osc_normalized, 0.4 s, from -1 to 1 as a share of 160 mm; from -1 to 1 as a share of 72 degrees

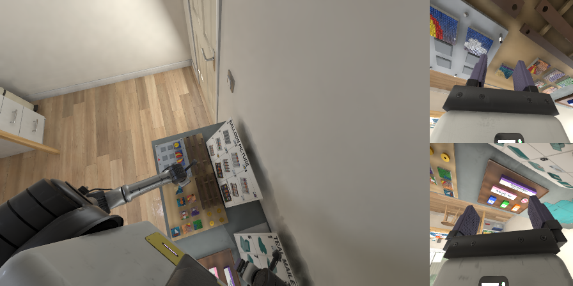R 74 -210 1077, -20 7 -98, -7 -100 -6, 94. L 219 250 894, 0 0 -100, -34 -94 0, 50. Base. Camera 206 31 1794, 30 20 -93, 56 -83 0

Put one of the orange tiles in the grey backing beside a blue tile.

[0.000, 0.000, 0.000, 0.000, 0.000, 0.000, -1.00, -0.384, -0.513, 0.006, -0.002, -0.002, 0.564, -0.07, 0.000, 0.000, 0.000]
